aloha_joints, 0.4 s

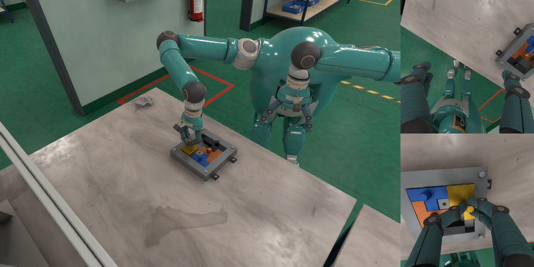R joints 88 99 -67 115 -84 85 -20, 425 -401 66, -2 -10 -99, -52 -85 10, 1, tips 0 -9 144, 12 7 146, -12 10 146. L joints 133 31 -74 84 -68 96 -6, 433 -75 220, 0 0 -100, 0 -100 0, 126, tips 0 75 145, 12 -74 147, -12 -74 147. Torso joints 414. Base. Camera 1102 -222 763, -71 -15 -68, -20 98 -1
[2.324, 0.547, -1.298, 1.468, -1.188, 1.674, -0.108, 1.00, 0.000, 0.075, 0.145, 0.012, -0.074, 0.147, -0.012, -0.074, 0.147, 1.543, 1.736, -1.174, 2.015, -1.473, 1.491, -0.344, 0.00, 0.000, -0.009, 0.144, 0.012, 0.007, 0.146, -0.012, 0.010, 0.146, 0.414, 0.000, 0.000, 0.000]

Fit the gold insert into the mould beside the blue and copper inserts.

[2.323, 0.547, -1.298, 1.469, -1.188, 1.674, -0.108, 1.00, 0.000, 0.075, 0.145, 0.012, -0.074, 0.147, -0.012, -0.074, 0.147, 1.519, 1.729, -1.183, 2.018, -1.494, 1.462, -0.339, 0.00, 0.000, 0.005, 0.138, 0.012, -0.001, 0.143, -0.012, -0.002, 0.140, 0.414, 0.000, 0.000, 0.000]
